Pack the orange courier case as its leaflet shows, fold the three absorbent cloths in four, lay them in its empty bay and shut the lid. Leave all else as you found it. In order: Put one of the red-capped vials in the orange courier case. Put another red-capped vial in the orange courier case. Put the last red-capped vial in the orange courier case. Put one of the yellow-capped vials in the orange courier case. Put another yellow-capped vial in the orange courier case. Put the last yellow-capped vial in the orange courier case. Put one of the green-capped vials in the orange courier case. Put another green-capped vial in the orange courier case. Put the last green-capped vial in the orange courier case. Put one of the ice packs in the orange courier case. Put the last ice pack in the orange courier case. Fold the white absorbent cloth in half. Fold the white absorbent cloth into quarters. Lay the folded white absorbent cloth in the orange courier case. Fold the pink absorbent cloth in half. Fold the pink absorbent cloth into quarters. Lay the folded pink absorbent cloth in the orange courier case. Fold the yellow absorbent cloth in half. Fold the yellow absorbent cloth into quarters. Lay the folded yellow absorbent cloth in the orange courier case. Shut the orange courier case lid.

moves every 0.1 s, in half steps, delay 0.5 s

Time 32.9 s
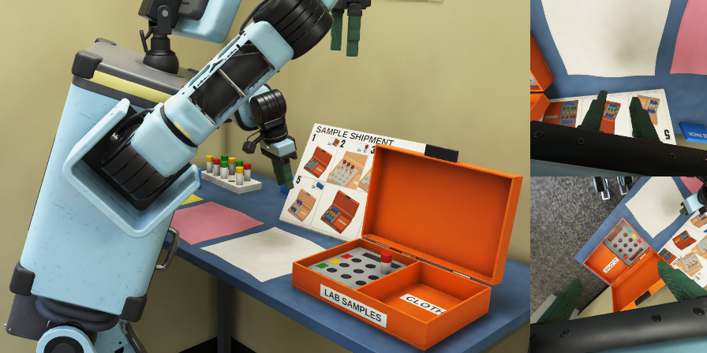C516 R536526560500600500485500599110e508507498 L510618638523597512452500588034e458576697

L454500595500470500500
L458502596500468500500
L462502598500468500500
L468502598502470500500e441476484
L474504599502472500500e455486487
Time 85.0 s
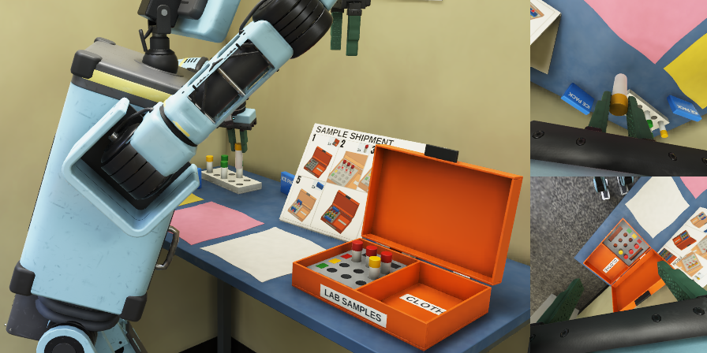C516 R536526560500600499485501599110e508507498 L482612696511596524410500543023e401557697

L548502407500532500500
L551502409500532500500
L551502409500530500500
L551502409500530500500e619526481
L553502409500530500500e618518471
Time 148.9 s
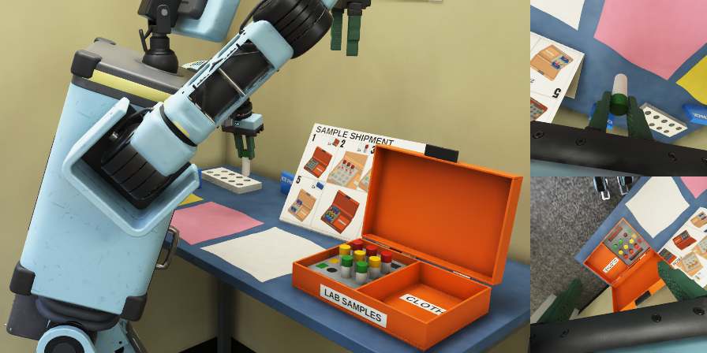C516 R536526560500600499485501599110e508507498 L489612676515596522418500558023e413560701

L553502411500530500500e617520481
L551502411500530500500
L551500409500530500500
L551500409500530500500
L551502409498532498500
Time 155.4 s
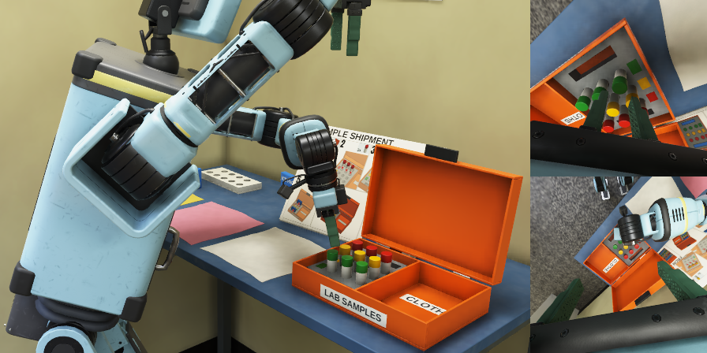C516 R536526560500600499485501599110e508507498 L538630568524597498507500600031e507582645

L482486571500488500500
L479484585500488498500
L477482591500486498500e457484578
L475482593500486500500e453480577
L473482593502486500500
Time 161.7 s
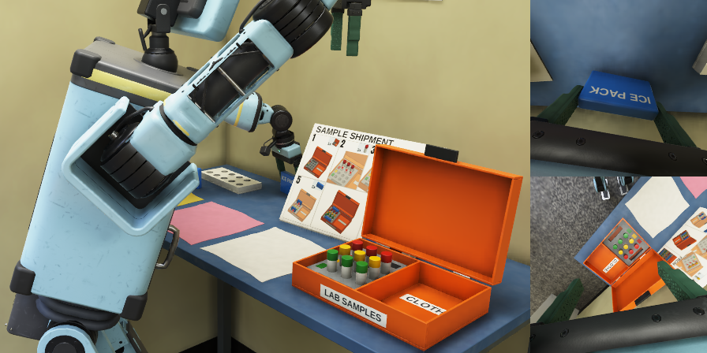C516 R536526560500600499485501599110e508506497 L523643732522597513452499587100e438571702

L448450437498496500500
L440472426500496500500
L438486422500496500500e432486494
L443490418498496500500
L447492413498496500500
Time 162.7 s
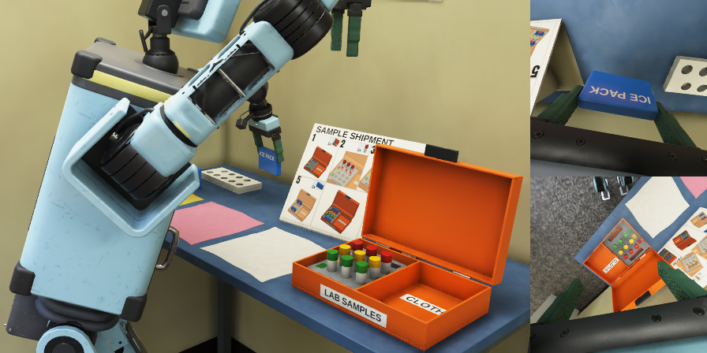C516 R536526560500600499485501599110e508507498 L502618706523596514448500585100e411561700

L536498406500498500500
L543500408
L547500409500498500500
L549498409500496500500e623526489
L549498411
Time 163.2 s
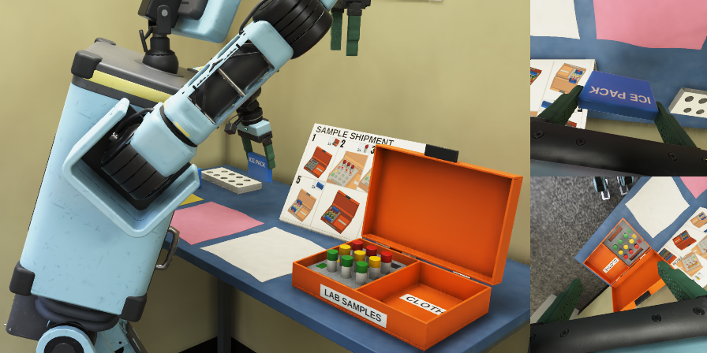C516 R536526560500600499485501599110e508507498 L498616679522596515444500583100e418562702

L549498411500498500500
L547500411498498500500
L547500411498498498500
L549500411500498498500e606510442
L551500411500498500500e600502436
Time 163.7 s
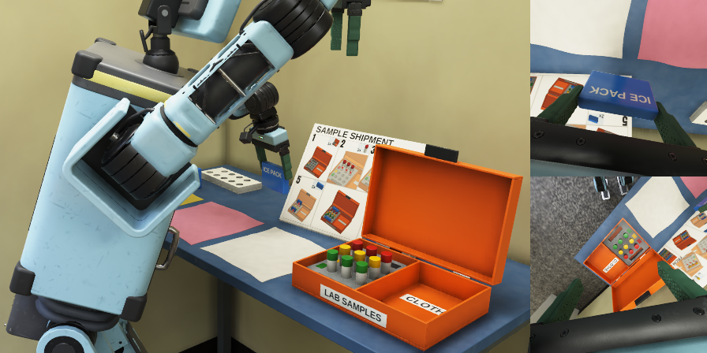C516 R536526560500600499485501599110e508507498 L510616653521596515442500582100e449570700

L553498413500496500500e590486433
L557498417e582482431
L561498419500498498500e574492426
L565500424498496500500e567500424
L570496426e559496421
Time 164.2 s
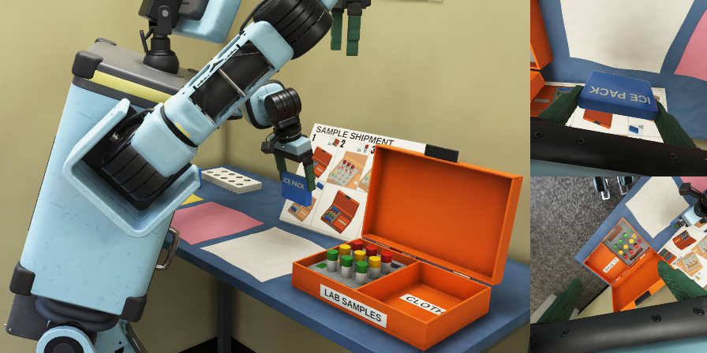C516 R536526560500600499485501599110e508507498 L524616628521597516440500580100e480574685

L572498430500498498500e551496423
L576496434500496498500e545494418
L576498436e541494416
L576500438498496498500e535492416
L567508448
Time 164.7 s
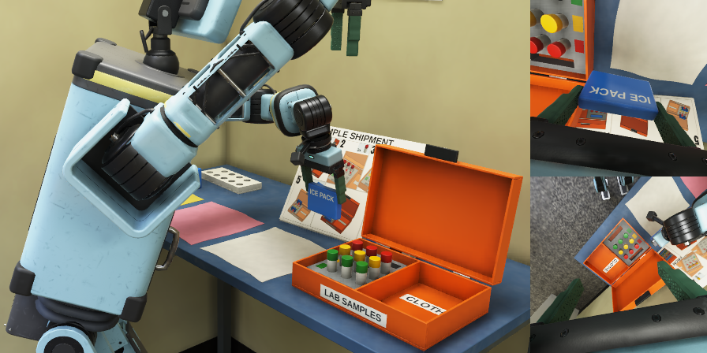C516 R536526560500600499485501599110e508507498 L541616606520597516437500578100e500572664

L554514461500498498500
L533534480
L516546493
L508552502
L504548504
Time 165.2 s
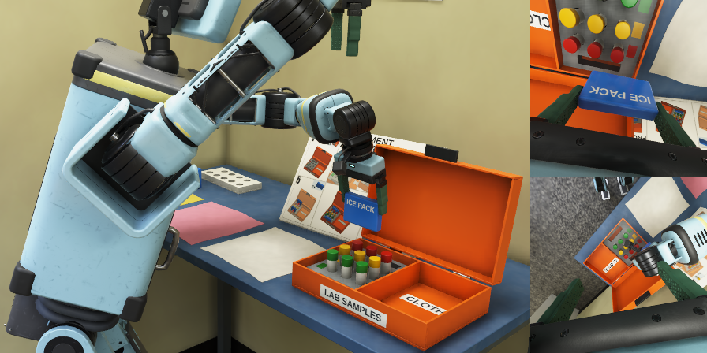C516 R536526560500600499485501599110e508507498 L561616587519597517434500575100e510570641

L500540502
L500532500
L500518500
hold
hold
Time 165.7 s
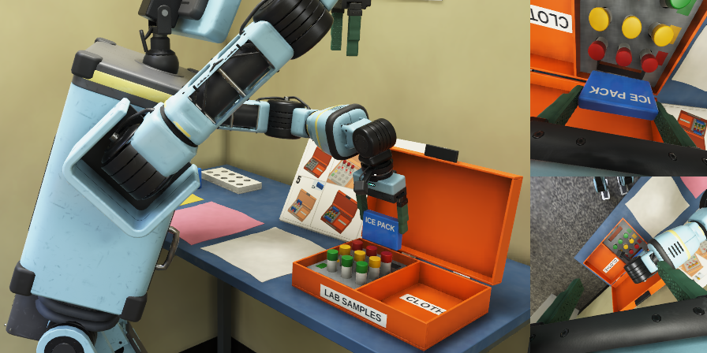C516 R536526560500600499485501599110e508507498 L568627583520596517434500575100e511576636

L502500502500502502500
L506502504
L504502502
L500504500
L500506500
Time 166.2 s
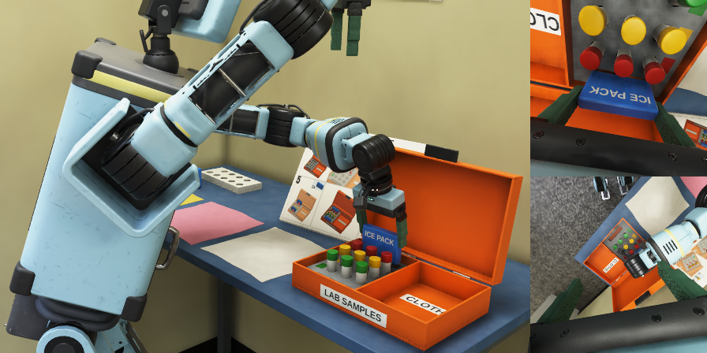C516 R536526560500600499485501599110e508507498 L568633583520596517434500575100e510578635

L500506500
L500506500
L500508500
L500508500
L500508500
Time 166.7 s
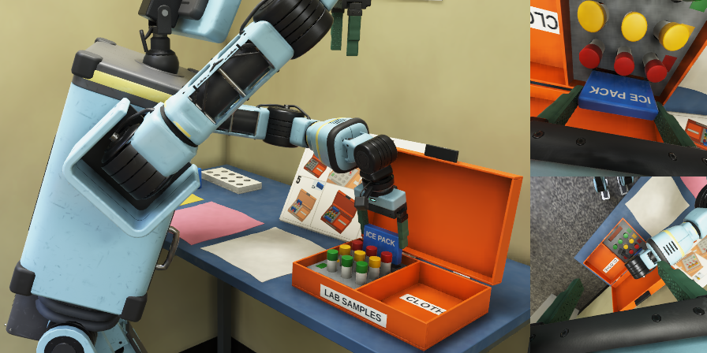C516 R536526560500600499485501599110e508507498 L568634584519597517435500576100e510579635

hold
hold
hold
L500506500
L500514500e500500502
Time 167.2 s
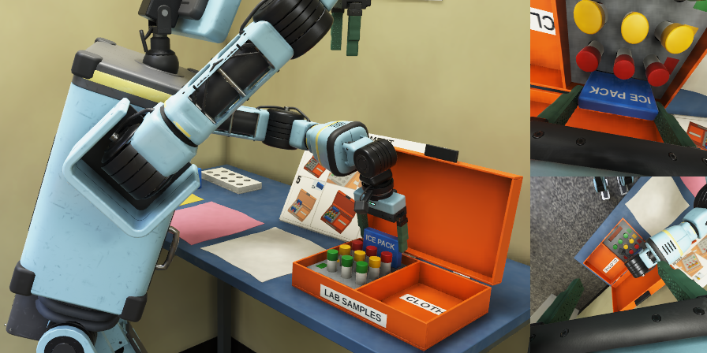C516 R536526560500600499485501599110e508507498 L569636584519597517435500576100e510580635

L500518500
L500516502
L500516500
L500514500
L500508500
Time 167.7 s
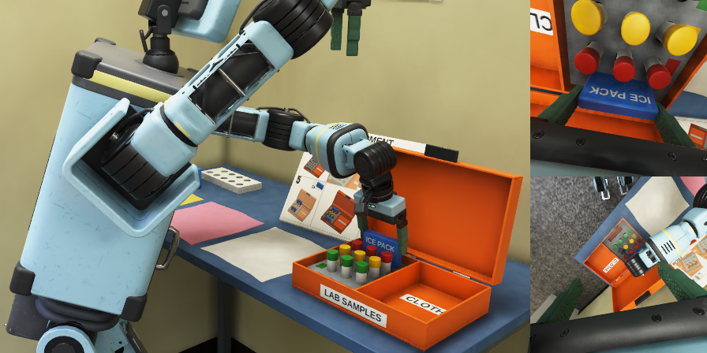C516 R536526560500600499485501599110e509507498 L568638584519597517435500576100e510580635

hold
hold
hold
L500498500500500500510
hold
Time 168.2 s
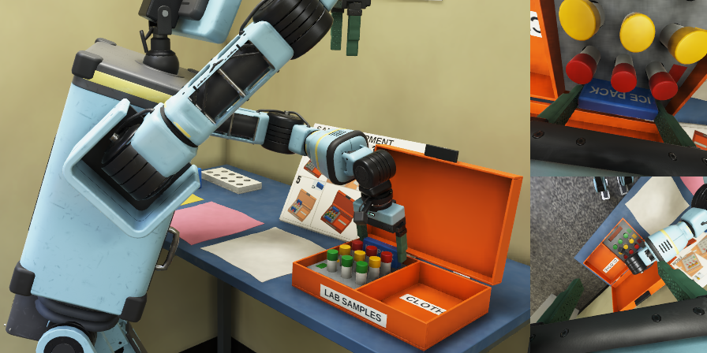C516 R536526560500600499485501599110e508507498 L569642584519597517435500576100e510582635

hold
hold
L498494500
L498482500500502500500
L500472500
L500464500
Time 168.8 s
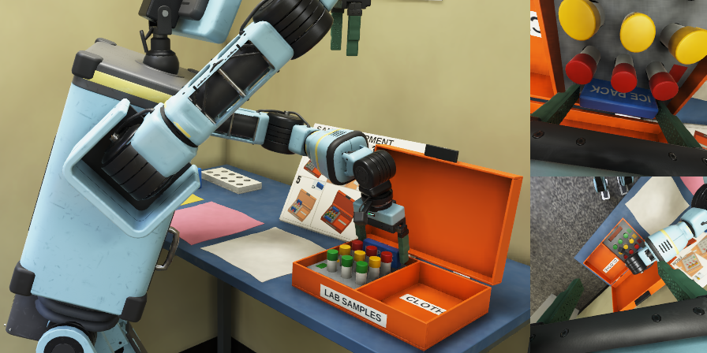C516 R536526560500600499485501599110e508507498 L569642584519597517435500576110e510582635

L496460498
L492458494
L490462491
L492470492
L494482494
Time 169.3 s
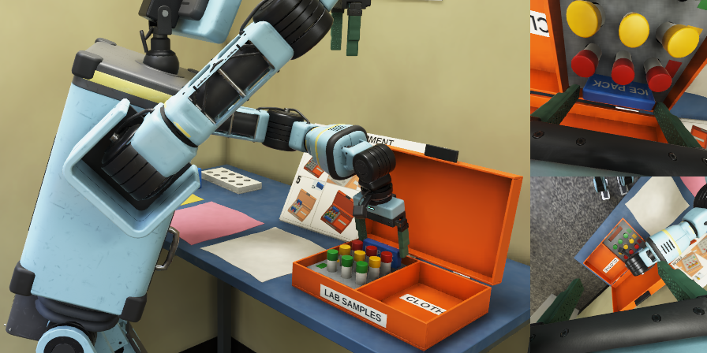C516 R536526560500600499485501599110e509507498 L568636584519597517435500576110e510580636

L498492498
L500498500
hold
hold
L487498509e497492518
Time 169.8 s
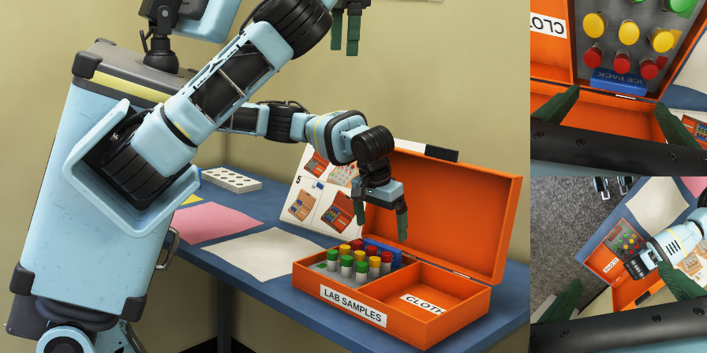C516 R536526560500600499485501599110e508507498 L566627582519597517435500576110e511576636

L473494520
L458490536
L445488549
L432486558
L426486562500498500500
L428486566
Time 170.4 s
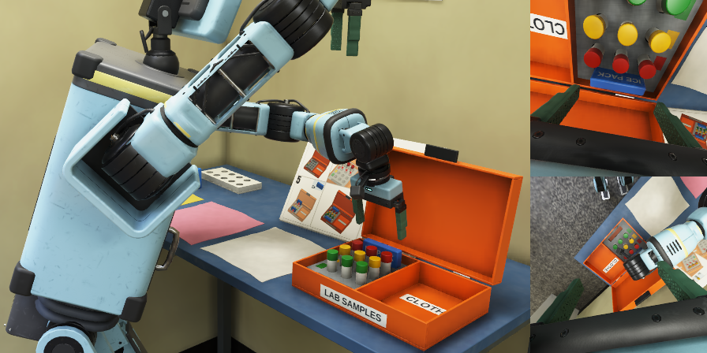C516 R536526560500600499485500599110e509507498 L563627584520597517435500576110e510575639

L430488570e453492579
L432490574e447488577
L435490576500498500500
L439494579500496502500
L443496583500494502500
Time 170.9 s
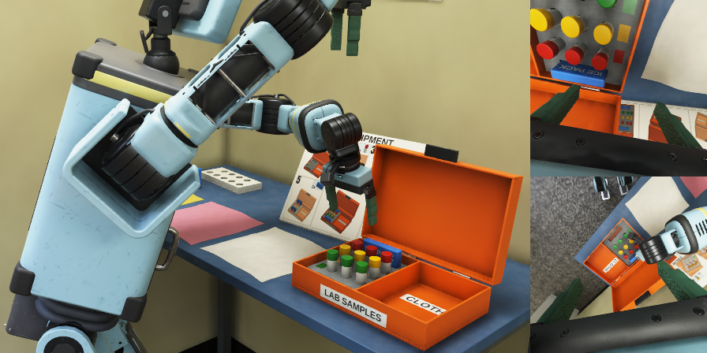C516 R536526560500600500485500599110e509507498 L546623600520597516435501576110e502575660

L447498585500494502500
L449500587502496502500
L451500587502496500500e408486559
L451500587500494500500e403482552
L451500587500494502500e397484546
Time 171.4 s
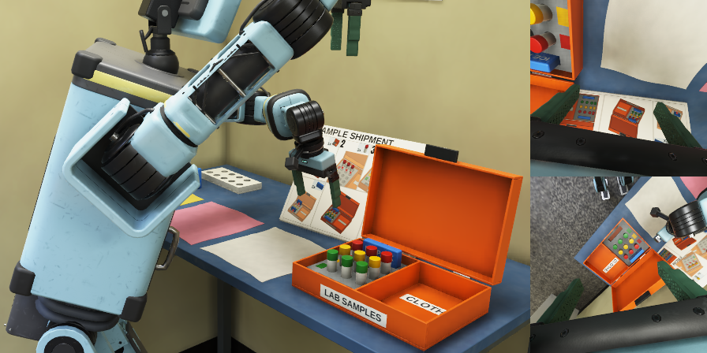C516 R536526560500600499485500599110e509507498 L530620619520597517433501575110e484574682

L451502587500496502500
L453500585500496500500
L451500585500494500500
L449500585
L449502585500496500500
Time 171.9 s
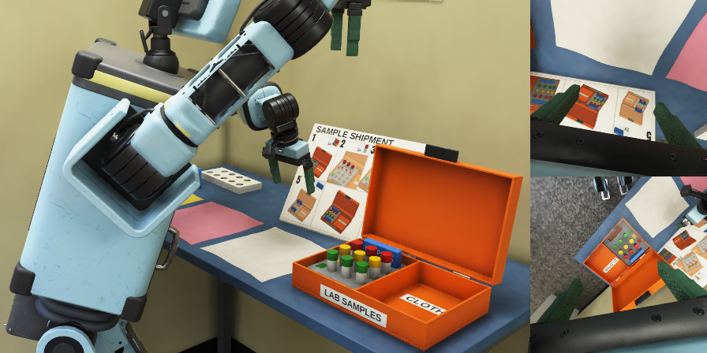C516 R536526560500600499485500599110e509507498 L516620644519597518430500571110e458570698

L449502585500494500500
L447502585500494502500
L445502583500496500500
L443502581500496500500e413484477
L441502581500494500500e419488473
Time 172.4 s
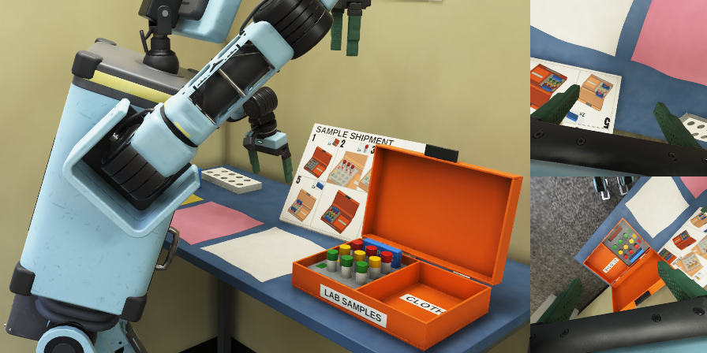C516 R536526560500600499485500599110e509507498 L503620668518597518427501569110e427565702

L439502579500494500500e426486472
L437504576e434486470
L437504576500496500500e440486468
L435506576500494500500e448490469
L437502576e456492471
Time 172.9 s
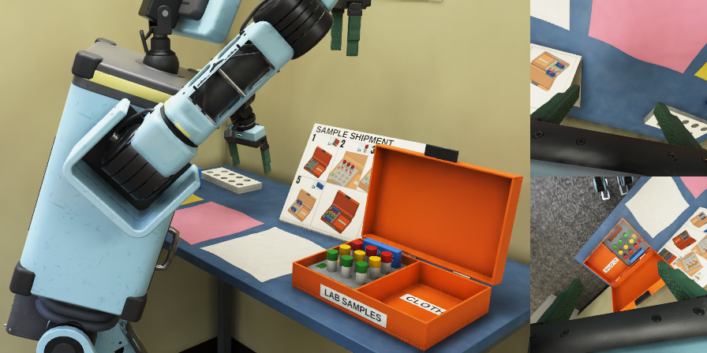C516 R536526560500600499485500599110e509507498 L488621691517597519424501565110e401560697

L437502576500496500500e463494476
L435506576500494500500e469496478
L436506574e473498480
L438504574500496500500e481500485
L437502576500494500500e488502491
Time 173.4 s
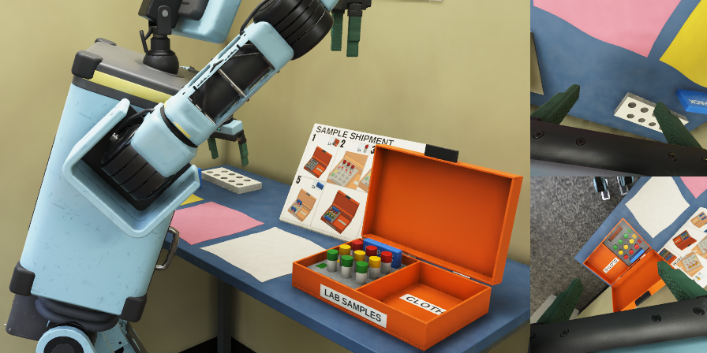C516 R536526560500600499485500599110e508507498 L470622713516597520421501562110e385556689

L438504574e492506496
L438506572502496500500e496506498
L444512567502496502500e502508502
L459524550500496502500
L474536531
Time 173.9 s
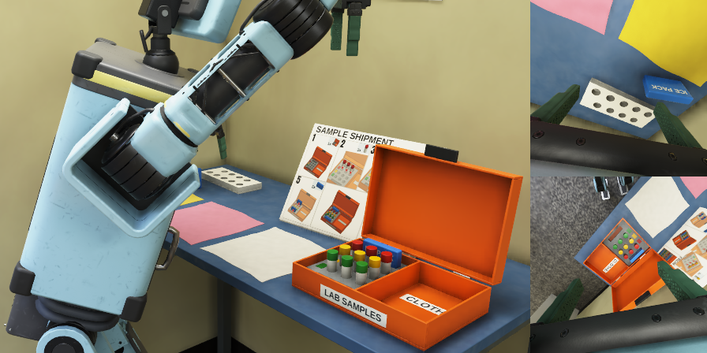C516 R536526560500600499485500599110e509507498 L453623734516597520419501558110e379556684

L487538515
L498530506
L500516500
hold
L500500500
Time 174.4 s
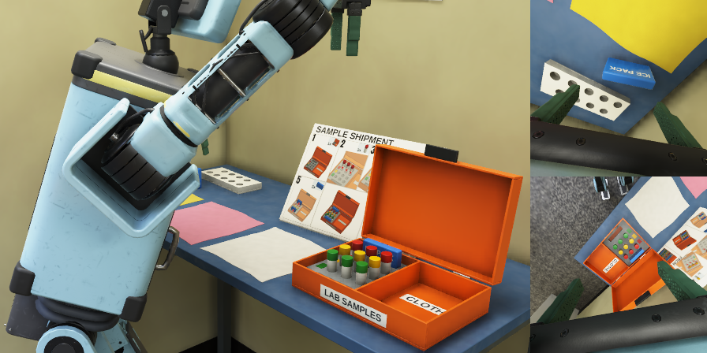C516 R536525560500600500485500599110e508507498 L439627752514597521417500555110e379559685

hold
L500502500
L500510500
L500520500
L500528500
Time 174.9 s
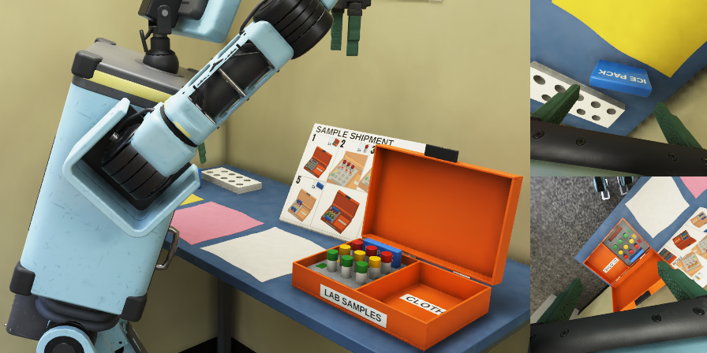C516 R536526560500600499485500599110e508507498 L438633753514597521417500555110e380559686

L500530500
L498530500
L500528500502498498500
L500526500
L498522500500500500500
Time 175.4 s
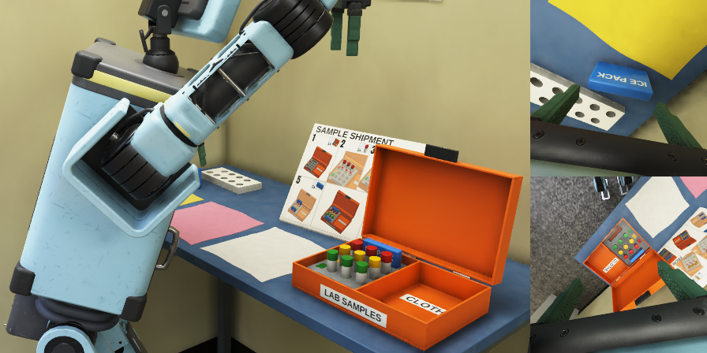C516 R536526560500600499485500599110e508507498 L437637753514597521417500555110e381560686

L498512500
hold
hold
hold
L500500500500500500478
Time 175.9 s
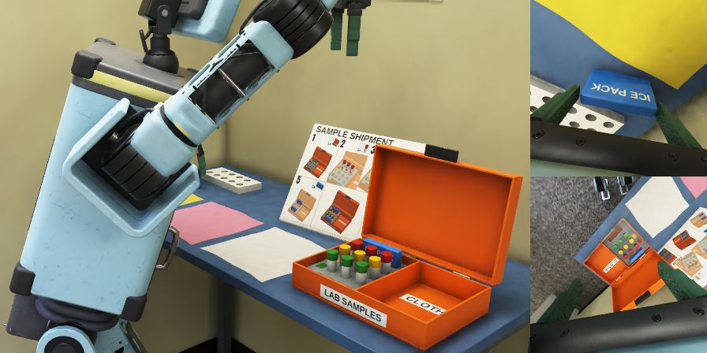C516 R536526560500600499485500599110e508507498 L437644753515596522416500555110e382562687

hold
hold
hold
L500492500e496506498
L500478500
L502462498
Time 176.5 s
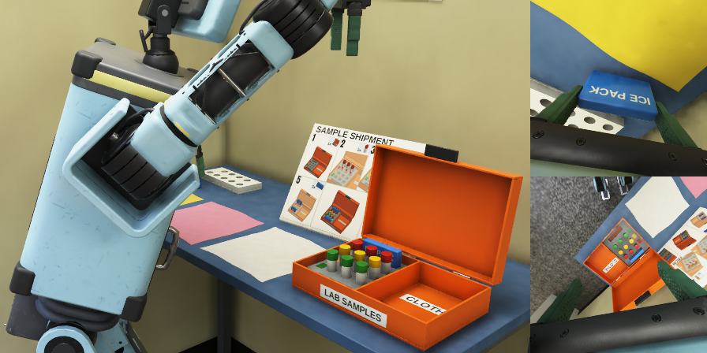C516 R536526560500600499485501599110e508507498 L437644753514597522416500555100e382562688

L504448494
L509434490
L513420485
L528422470e489484489
L545440449500504500500
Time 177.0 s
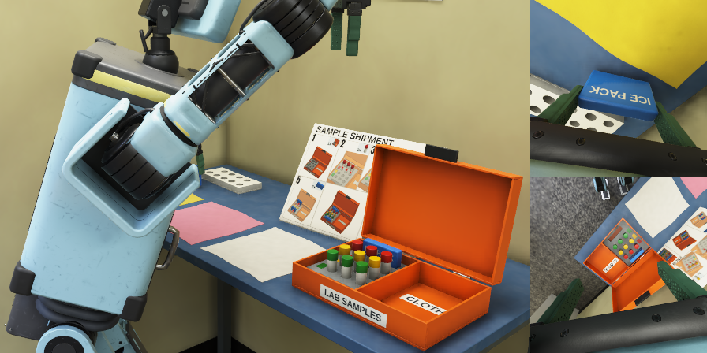C516 R536526560500600499485501599110e508507498 L437640753514597522416500555100e381561687

L558462435
L564482428500504500500
L569494424498506500500e513498511
L569496424500506500500e519504515
L568496426500504500500e525502518
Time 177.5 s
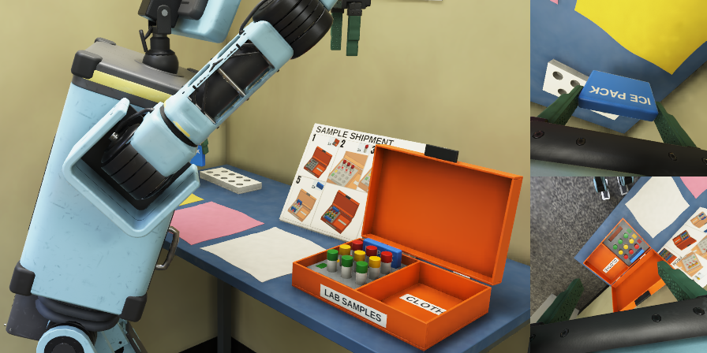C516 R536526560500600499485501599110e509507498 L444621745515596522417500556100e378556684

L569496424500504500500e531502522
L567496424500506500500e535504524
L566494426500506500500e542506529
L567498424498506500500e552510531
L569496422e558512531
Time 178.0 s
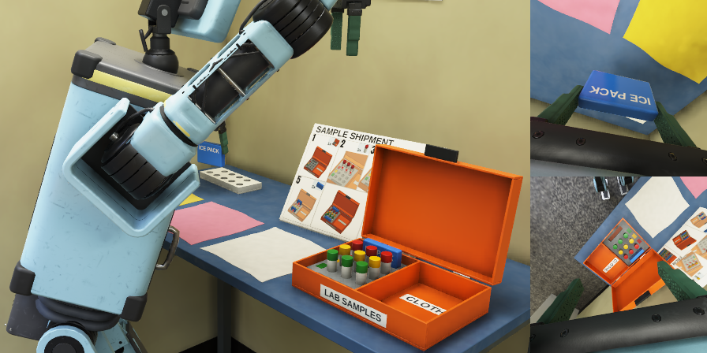C516 R536526560500600499485501599110e509507498 L462618724515596521419500559100e382555687

L565496422500504500500e562518532
L561494419500506500500
L559496417500506500500
L555498415500504500500
L553496413500504500500
